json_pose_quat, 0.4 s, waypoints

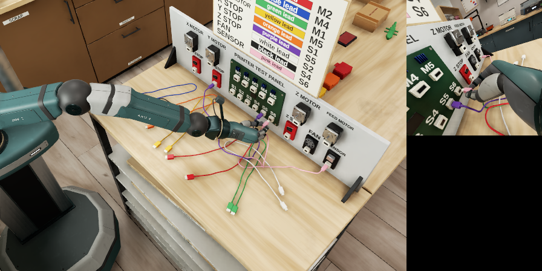R 591 703 76, 0 92 -39, 100 -1 -3, 0, tips 15 36 125, 16 58 127, 6 44 67. Base. Camera 1023 33 1009, -45 42 -78, 69 73 -1
{"arm": {"position": [0.591, 0.703, 0.076], "rotation": [0.397, -0.600, -0.580, -0.381], "gripper": 0.000, "thumb": [0.015, 0.036, 0.125], "index": [0.016, 0.058, 0.127], "middle": [0.006, 0.044, 0.067]}, "base": [0.000, 0.000, 0.000]}

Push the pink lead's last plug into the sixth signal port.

{"arm": {"position": [0.591, 0.706, 0.077], "rotation": [0.397, -0.600, -0.580, -0.382], "thumb": [0.016, 0.043, 0.123], "index": [0.017, 0.049, 0.124]}}
